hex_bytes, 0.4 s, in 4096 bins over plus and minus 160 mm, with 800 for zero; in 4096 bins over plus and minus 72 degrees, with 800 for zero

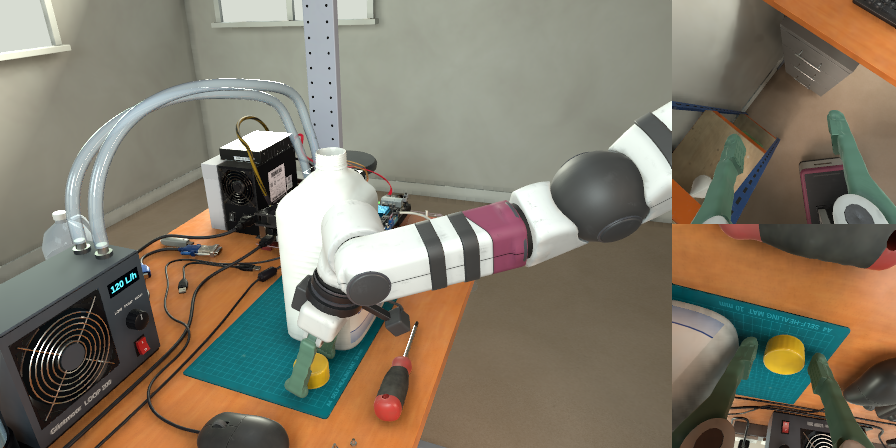R -51 446 524, -28 95 14, -43 0 -90, 64. L 149 232 -184, -40 90 -16, -46 -5 89, 100. Camera 470, -2 42 91, 100 5 0

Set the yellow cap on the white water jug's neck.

7FF7FF805800800800A8F800801800800800800000
